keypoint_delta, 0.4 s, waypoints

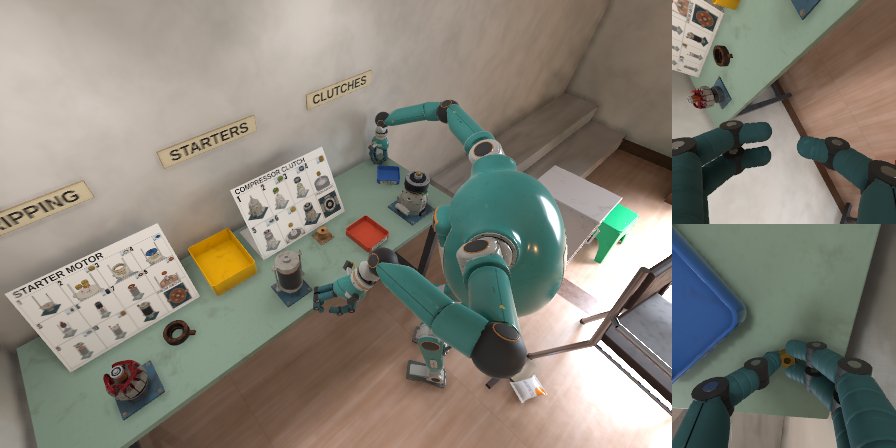R 214 1070 1431, 0 100 0, -75 0 66, 3, tips 0 -11 145, 12 10 147, -12 8 146. L -31 845 468, -60 79 -9, 80 60 0, 20, tips 0 19 130, 12 -18 131, -12 -18 131. Base. Camera 1087, 0 73 68, 100 0 0

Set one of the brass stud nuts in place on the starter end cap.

R500460490497500503503500497t500507497i500495498m500494498 L500500499500500502500500502t500500500i500499500m500500500 B500500500
